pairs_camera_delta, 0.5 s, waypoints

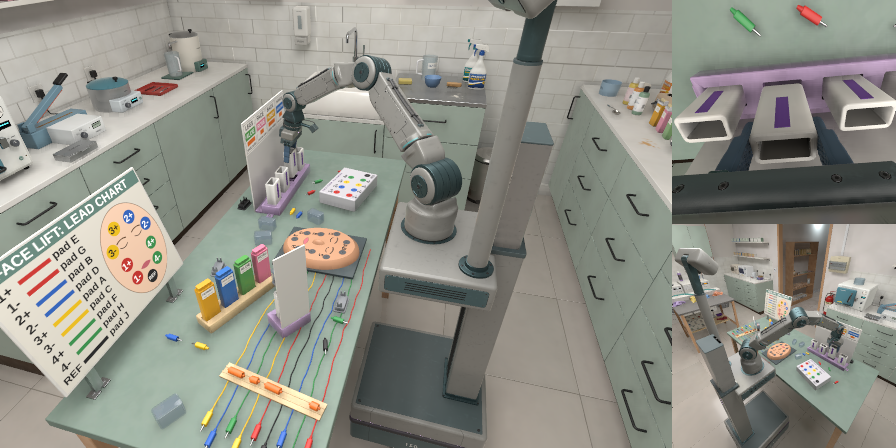R -183 -269 1585, -15 78 61, -26 56 -79, 58. Base. Camera 831, -1 -81 -58

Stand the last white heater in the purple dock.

position x=-2 y=+13 z=+9 rotation rx=+0.0 ry=+0.0 rz=+0.1 grip=-10 | base forward=+0 left=+0 turn_left=+0.0
